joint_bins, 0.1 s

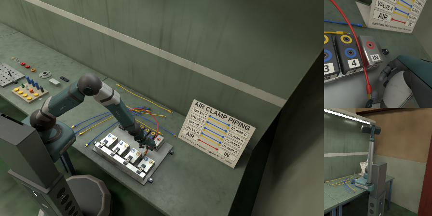R joints 62 43 112 -1 6, 323 -448 58, -3 19 -98, 40 -90 -19, 14, tips 18 26 106, 17 68 108, 6 43 74. Torso joints 698. Base. Camera -361 -746 1156, 68 23 -70, 39 -92 9

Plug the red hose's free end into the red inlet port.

128 134 126 126 128 38 128 128 128 128 128 128 128 128 128 128 128 128 128
